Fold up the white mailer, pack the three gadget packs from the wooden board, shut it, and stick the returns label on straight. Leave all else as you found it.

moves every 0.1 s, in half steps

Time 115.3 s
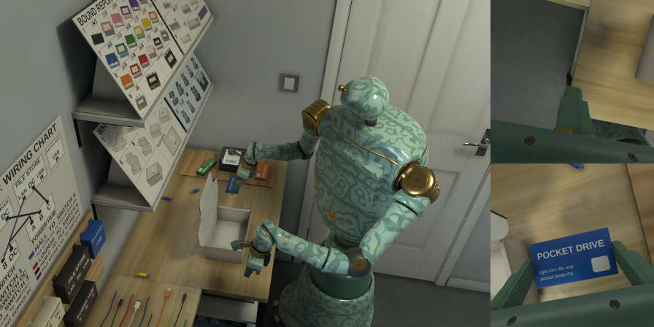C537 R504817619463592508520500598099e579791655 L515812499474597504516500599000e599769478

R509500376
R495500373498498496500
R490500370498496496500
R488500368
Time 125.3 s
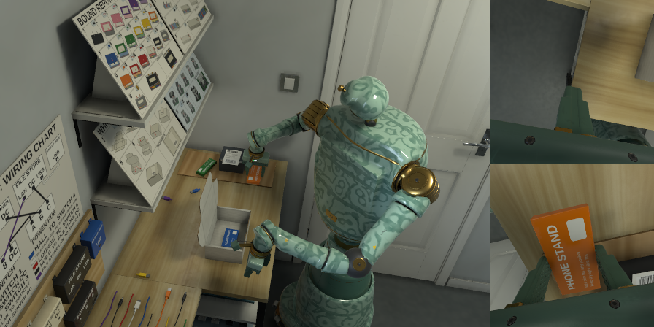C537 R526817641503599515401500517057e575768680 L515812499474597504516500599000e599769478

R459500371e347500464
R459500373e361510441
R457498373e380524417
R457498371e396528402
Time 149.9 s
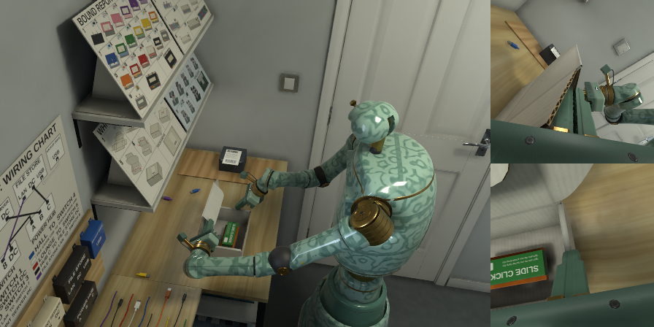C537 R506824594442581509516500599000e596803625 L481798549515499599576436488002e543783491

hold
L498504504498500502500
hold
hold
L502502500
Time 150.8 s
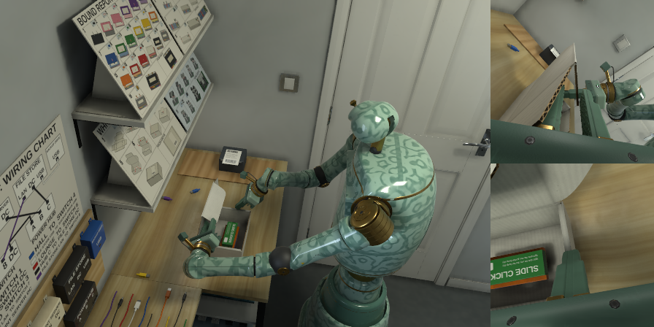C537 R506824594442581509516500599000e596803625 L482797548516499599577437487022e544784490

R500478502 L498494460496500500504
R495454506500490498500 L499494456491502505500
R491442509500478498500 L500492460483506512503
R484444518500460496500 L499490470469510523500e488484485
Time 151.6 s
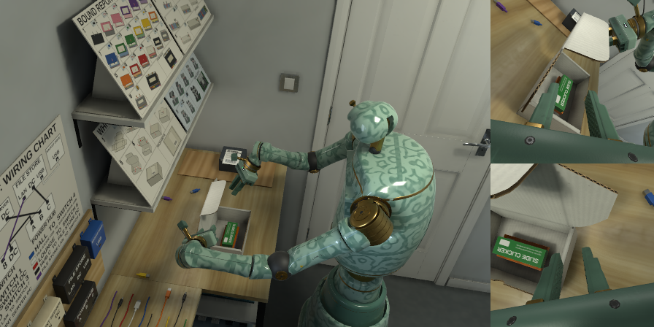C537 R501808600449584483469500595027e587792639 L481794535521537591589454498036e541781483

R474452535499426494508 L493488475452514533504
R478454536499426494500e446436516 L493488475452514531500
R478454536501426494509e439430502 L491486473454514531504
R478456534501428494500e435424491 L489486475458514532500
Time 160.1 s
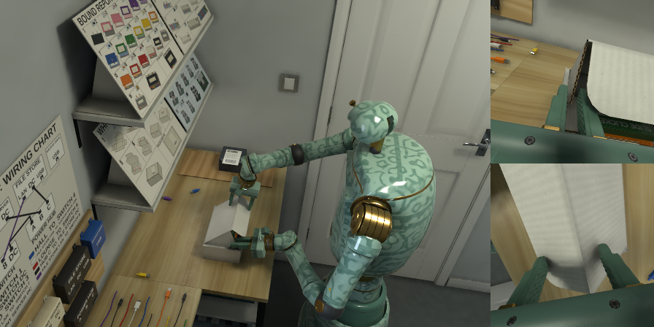C537 R509809579485599502402485515067e566776627 L502818541403520515515498599014e583807465

R502502500 L574484484500500500500
R502502500502500502495 L583480479498500496500e551504471
R500504500503500510500 L560476466498498486500e536496468
R498508500504500519494 L525476452495498473500e516490467
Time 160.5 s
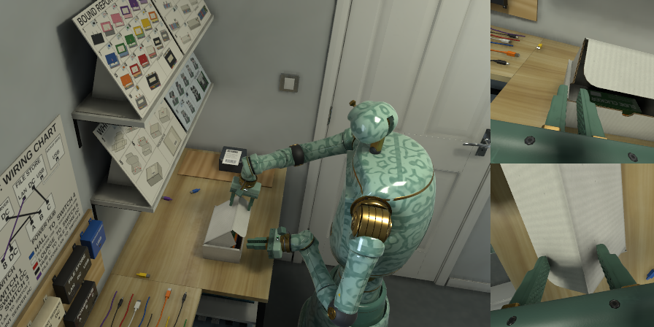C537 R509809579482598503403481515062e567777627 L517814536404525515515498599014e592808459

R498512500505500527500 L485476436492498459500e493488473
R498514502505500533493 L459476427490498447500e469488485
R496514502506500537500 L448474424490500445500e452488499
R494514503506500537490 L451474428490500447500e446492514
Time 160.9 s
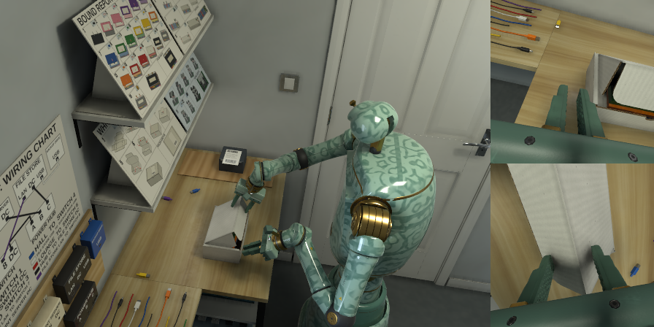C537 R508811579460592506409460514050e573784629 L511810522418556512514499599014e588805455

R496514502506500537492 L460478439491500455500e447496525
R496512502506500537494 L471480455494500463500e455496527
R500516500507500533500 L481488472496500477500
R504520500504500523495 L491492487499500490500
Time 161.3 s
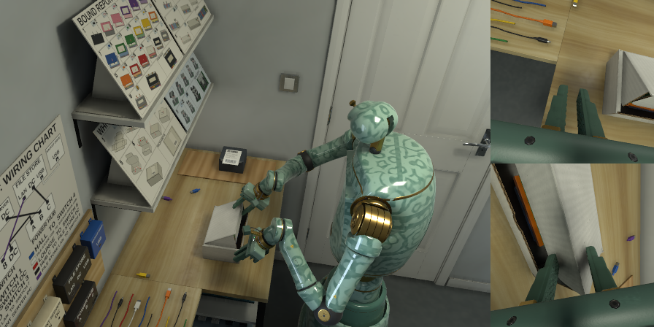C537 R508814579439578510423438512036e579788633 L505806512435576510515499599014e579804459

R510524499501500506500 L496498496
R514524499499500492513
R516518498497500475500
R518510498494500463518
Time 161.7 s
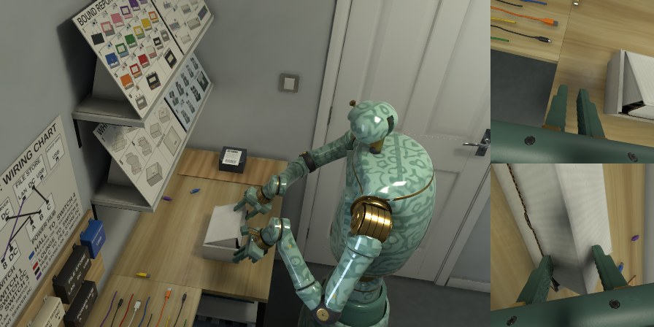C537 R510818578442581509420441512051e581790633 L505806512436576510515499599014e578804459

R523512496492500459500
R525518497494500463500
R525532497495500471500
R518538498496500479500
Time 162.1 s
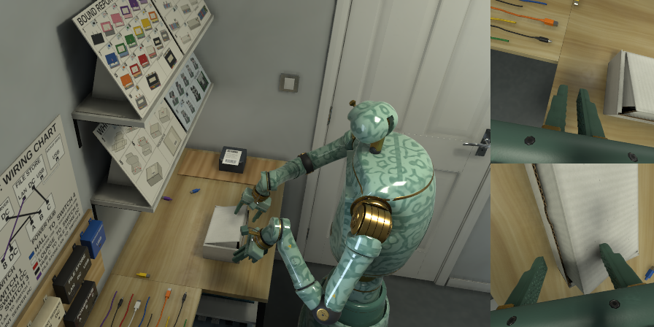C537 R515822578464593505408464514070e579789630 L505806512436576510515499599014e578804459

R512538499499500488500
R506532499501500494500
R504524498
R502518500
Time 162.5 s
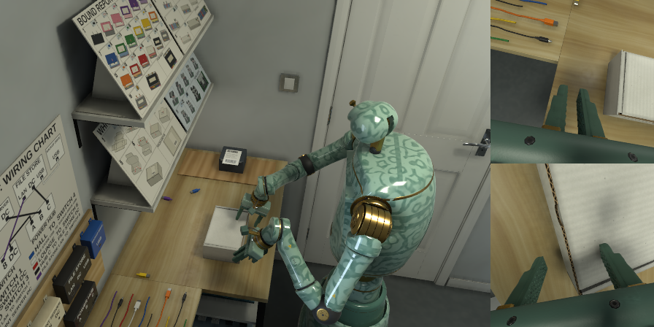C537 R516829578469595505406469514070e580791629 L505806512436576510515499599014e578804459

R502510500
R502510500
hold
hold
R502510500498500496500
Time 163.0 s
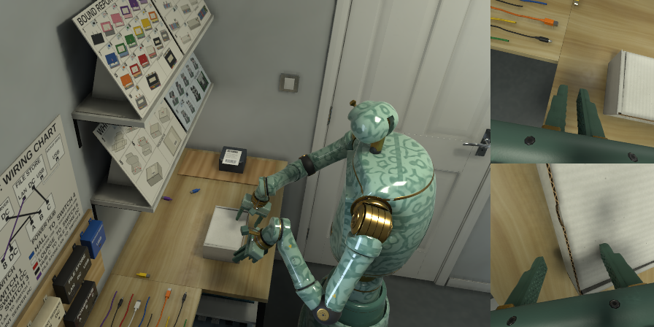C537 R516829578468595505406467514070e580791629 L505806512436576510515499599014e578804459

hold
hold
L498500502
hold
hold
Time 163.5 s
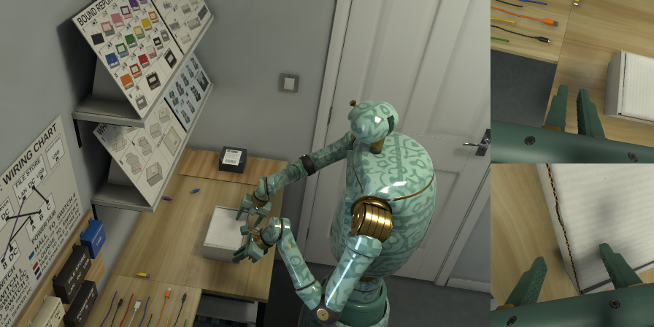C537 R516829578468595505406467514070e580791629 L505806512436576510515499599014e578804459

hold
R502492500
R502474502
R497446510502504500500 L499498506500500496500
R495432524506510505494 L498498516503502492500
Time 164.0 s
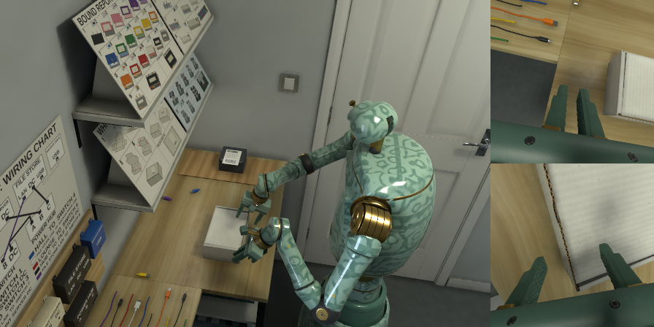C537 R516824578469595505406468515069e579789630 L504806512437577510515499599014e577804460

R490442559511520513500 L492500537510504485500
R484460595518532522493 L486504559515506475494
R481472621523540529500 L482502577520508468500
R480478635527546533493 L481500584522510464500
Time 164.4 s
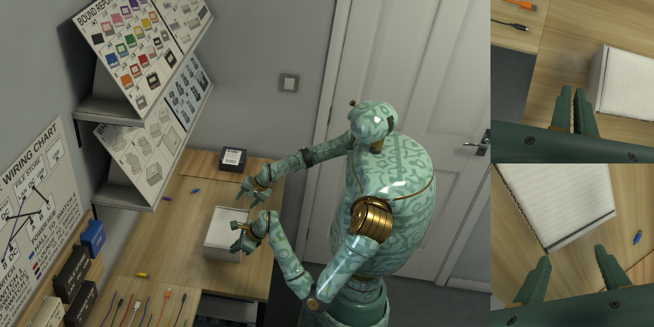C537 R513814596458588523417453529057e580786637 L501806523451585521518487597006e570804472

R481480639526548535500 L483500587522510464500
R483480639526546535493 L483498587522510464500
R485480639529546533500 L483498587524510464500
R485480639529548533494 L483496585524510462494
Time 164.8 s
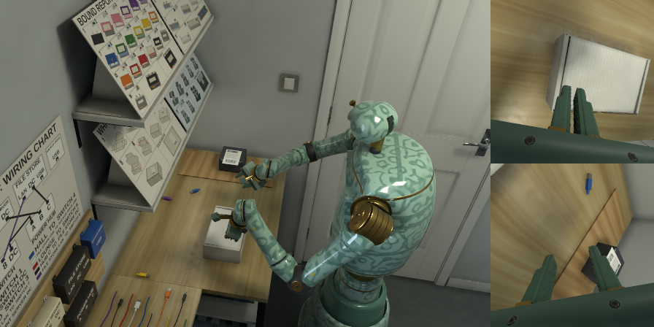C537 R509811625452570553443429542043e586785646 L497806542477590538519466592006e558798485

R487478637528548535500 L483496583524510462500
R488478633526546535497e506484523 L483494581522508464500
R493482606521536528500e498484516 L487496567519506472500
R496486576516526520500 L491496547514506481500
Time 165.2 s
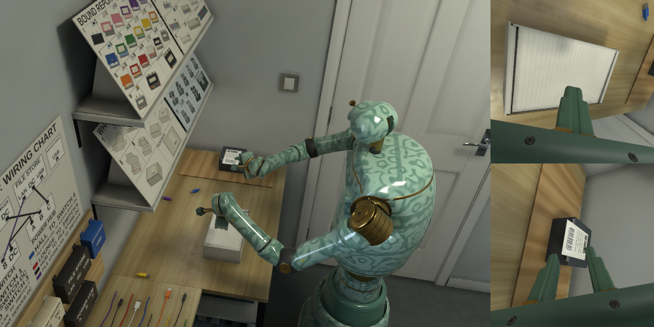C537 R506807651459548578475412541034e587782651 L494805559502585552514448584000e549790497

R498492538509514511500 L496498522
L499498506502500498500
R500498500502500500500
hold
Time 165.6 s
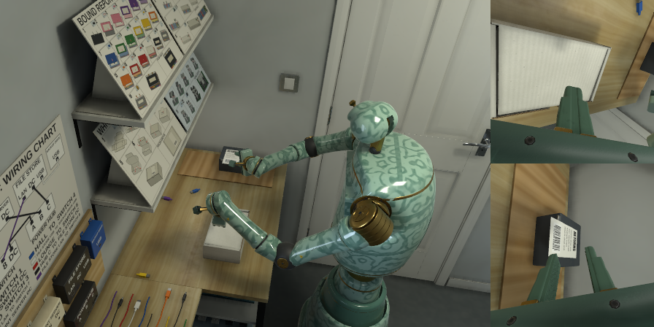C537 R505806656462542582482409538034e587782651 L493805562506583555513445582000e548788499

hold
hold
R502498498 L500500498
hold
L500500498
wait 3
R498510504506500503500
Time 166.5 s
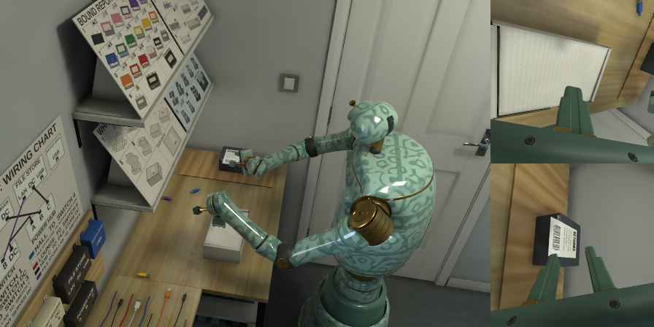C537 R505806656462542582482409538034e587782651 L493805561506583555513445582000e548788499

R495524508513502505500
R493542513521502510500
R490554517527500513500
R488558519531500513500
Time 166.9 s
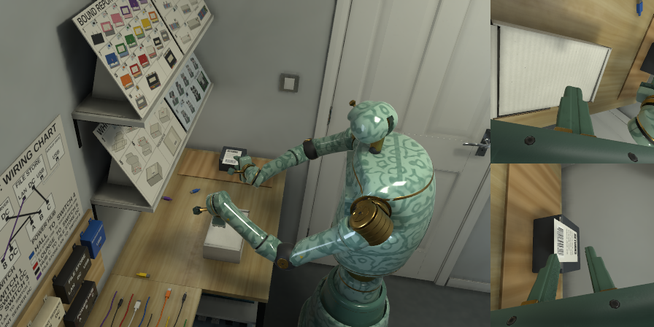C537 R503814659461528588488404525034e586784648 L493805561506583555513445582000e548788499

R488556519529500511500
R488544523521500510500
R487530531515500508496
R484514539
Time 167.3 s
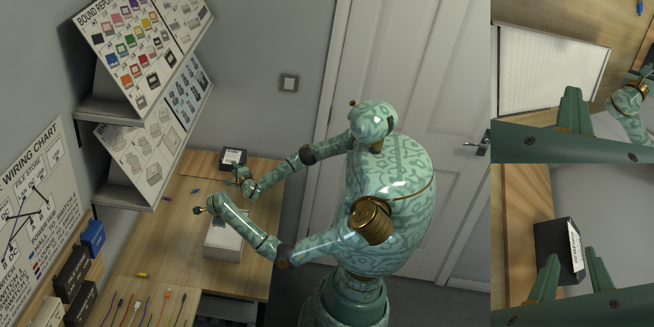C537 R500823664460509591496400509031e582786641 L493805561506583555513445582000e548788499

R484506540502500500489e484482502
R486502533
R492502521
R497500510
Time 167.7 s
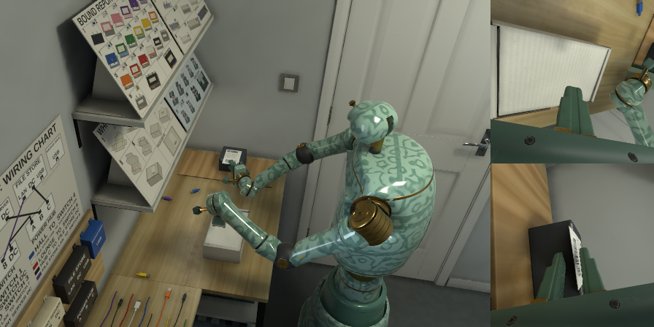C537 R497825671460508591496400507020e579784641 L493805561506583555513445582000e548788499

hold
hold
R500498500500498500480
hold
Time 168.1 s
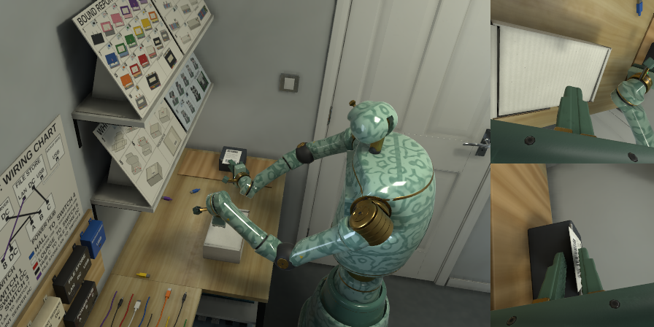C537 R497824671459508591496400507004e579783641 L493805561506583555513445582000e548788499

R502502500498500500500
hold
hold
hold
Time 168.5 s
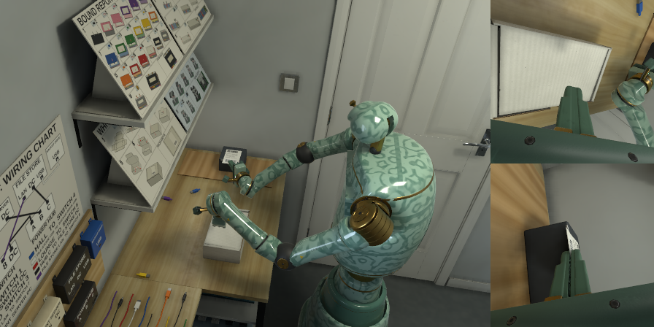C537 R497823671459507591498400506000e579783641 L493805561506583555513445582000e548788499

R500498496
R501486494
R499464488
R498442482
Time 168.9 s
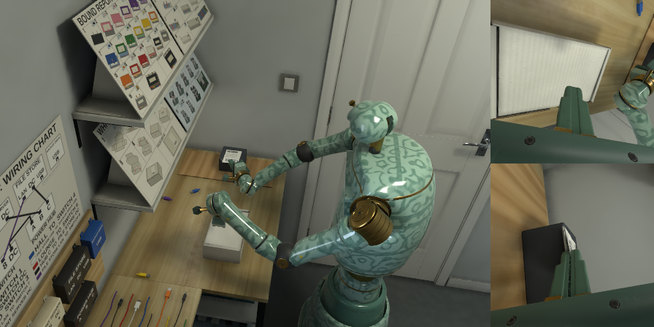C537 R497820670459509591497400508000e580782643 L493805561506583555513445582000e548788499

R497428475500498500500
R496424465500494500500
R498438441498480500500e513482532
R499456415496464498500 L500500500
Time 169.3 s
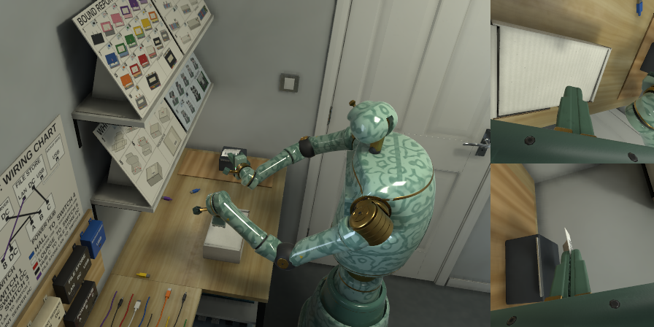C537 R496807664456510589496400509000e582779649 L493805561506583555513445582000e548788499

R502476392494448497500 L498500500
R501490373492436497500 L496500500
R505498362490432497500e516472536
R507500358490430497500e505464531 L498502500
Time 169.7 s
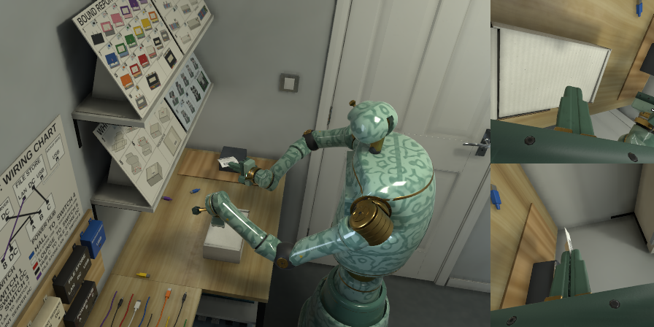C537 R497803637422516560489401511000e586775657 L492805561506583555513445582000e548788499

R509498358490430497500e499464526 L498502500
R511498356490428497500e496464520 L496502500
R513498355490428495500e491464513 L496500502
R516498353490428495500e483464508 L498500502
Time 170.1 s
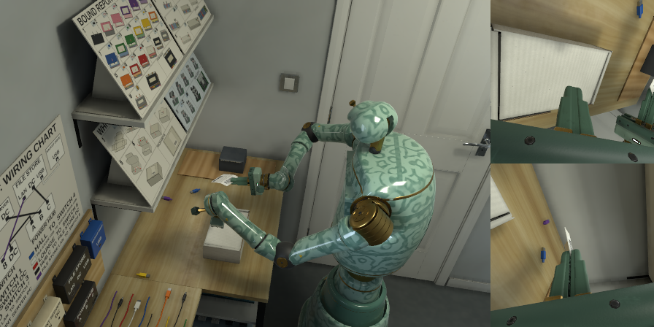C537 R499802611404520520482402511000e585768660 L491806561506583555513445582000e547787499

R518498353490428497500e476466501 L498500500
R519498359490430497500e472468495 L498502500
R518498385492442497500e475472491 L498500500
R517500415494456497500 L500500500
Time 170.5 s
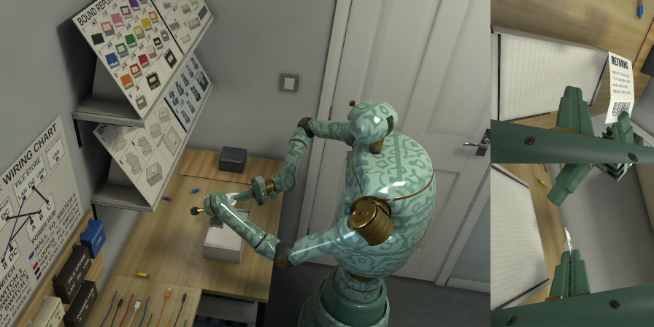C537 R503802582407522472475403507000e580762659 L491806562506583555513445582000e547787500

R511500455496474498500
R504500484
hold
L500498500
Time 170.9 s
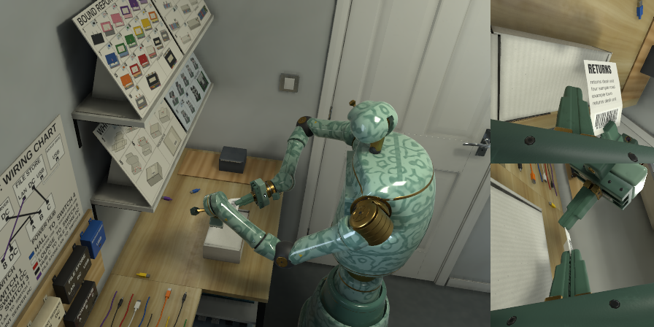C537 R505802574412522458473404505000e579761659 L491807562506583555513445582000e547787500

R500502498 L500500502
R499512494500500496500 L499502506
R497526492499500490500 L499506514
R497542488498498486500 L496510522
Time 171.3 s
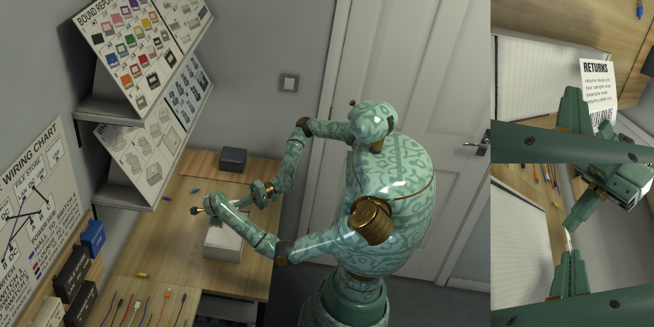C537 R504803573413524458471404505000e578762658 L490807563506583555513445582000e547786501

R499552486498498484500 L493514529
R505550488498500486500 L493516531
R511544493499500490500e497514490 L493518531
R514540498e503516492 L493518529
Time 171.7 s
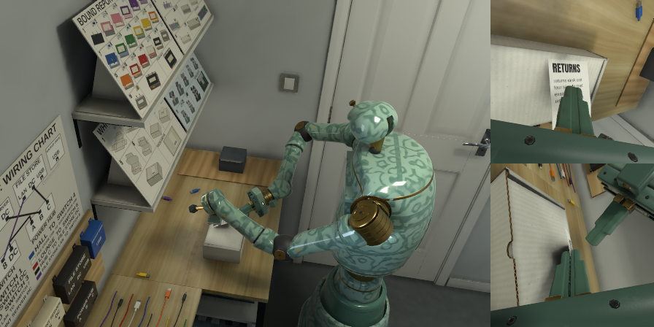C537 R505813571416532457462408506000e577765655 L489810569507583555513445582000e546784505

R514532498500500498500e505518494 L495522530500498500500
R510522499e504514496 L496532522
R506514499 L497544512
L500546504
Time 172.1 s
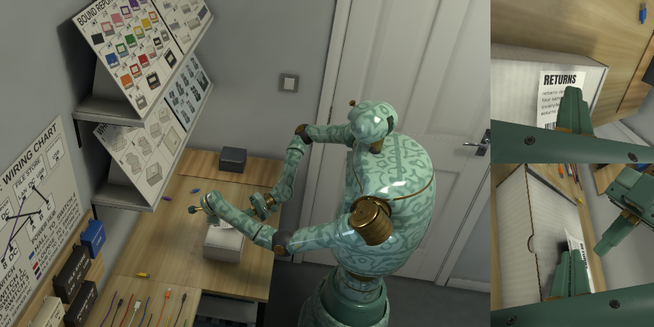C537 R507820570416533457460408506000e578768654 L487818574507583555513445582000e546782508

L502540500
L502528498
L500518498
L500514498
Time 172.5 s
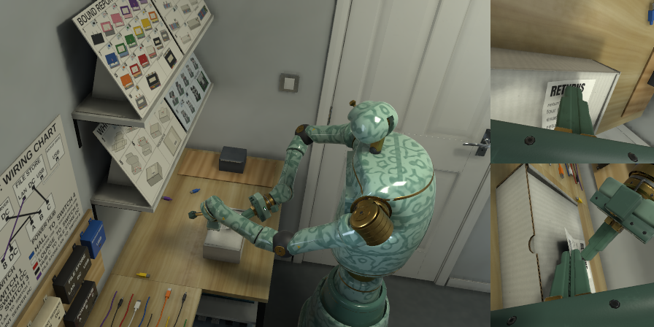C537 R507820570416533457460408506000e578768654 L487823574506583555513444582000e547783508

hold
hold
hold
R502500500498500500514
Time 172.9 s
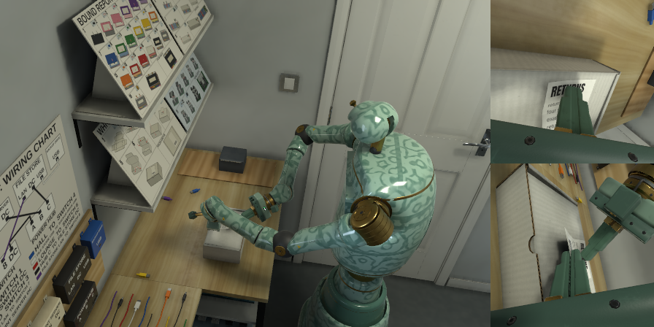C537 R507820570416533457460408506000e578768654 L487823574506583556513444582000e547783508

hold
R506496503
R519490510
R536484518500500500511
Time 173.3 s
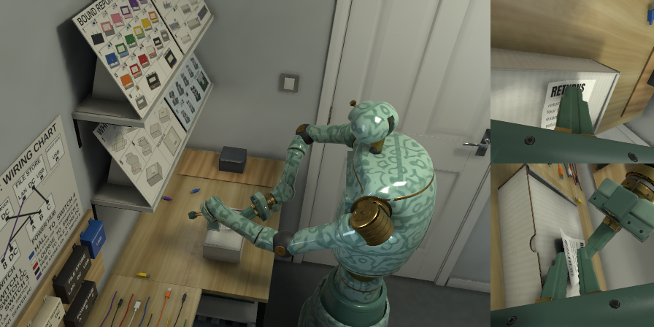C537 R508819571416533457460408507014e579768655 L487823574506583556513444582000e547783508

R549474527 L502506498
R557464530502500502525 L506498499
R565452533e545470547 L525492495
R571444532500500504519e549466547 L545490493
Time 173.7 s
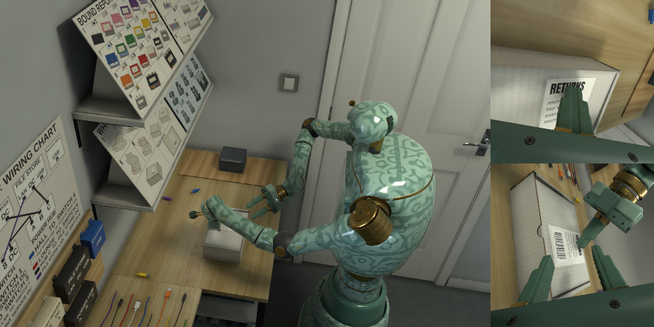C537 R521812578416533457461408506050e587764664 L489823574506583555512445582000e548785508

R563444529500500504500 L547496493
R550456523502500504500 L537512494
R529472515 L519516496
R513486505 L508512499
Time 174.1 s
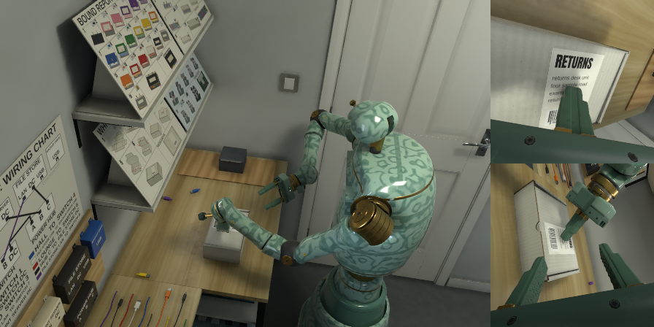C537 R531803583415531457463407506069e596759671 L496823573506583555513445582000e554792505

L506502499
L510494499
L531490495e522520498
R502498500 L549490493
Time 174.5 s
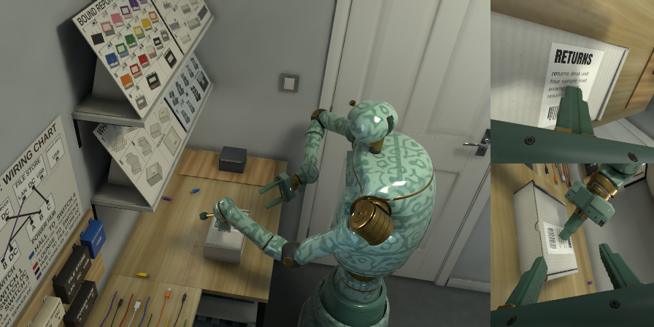C537 R532803583415531457463407506069e596759672 L498823573506583555513445582000e556794505

L545504493
L529516495
L514516498
L506510499
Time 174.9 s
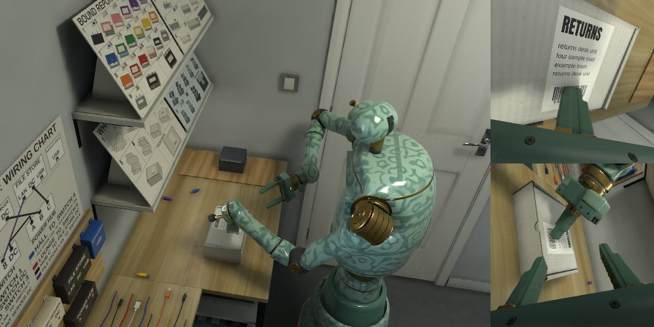C537 R532802583415531457463407506069e597759672 L506824572505583555513444582000e561798503

hold
L504510498
hold
hold
L504494498
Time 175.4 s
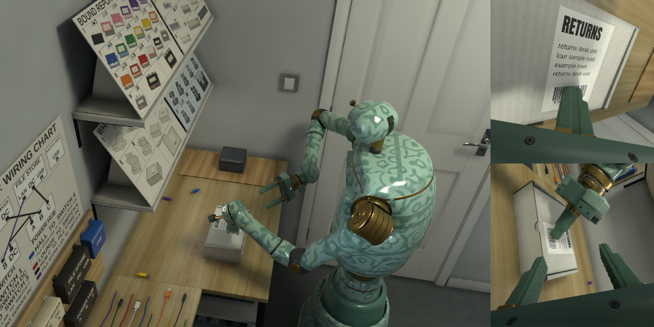C537 R532802583415531457463407506069e597759672 L506824572505583556513444582000e561798503

L504476496
L503450486
L505432470500500500534
L510428441
